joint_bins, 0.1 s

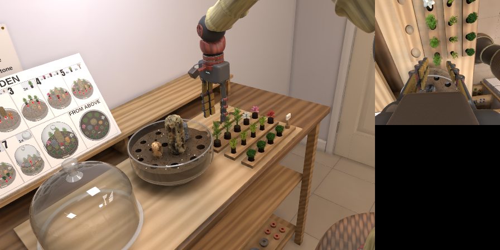R joints 41 24 23 77 0 57 75, 525 -424 152, 0 1 -100, -90 44 1, 52. Torso joints 247. Camera 223 422 644, 38 -77 -51, -92 -39 -9

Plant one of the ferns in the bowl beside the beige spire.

128 129 128 128 128 127 128 100 128
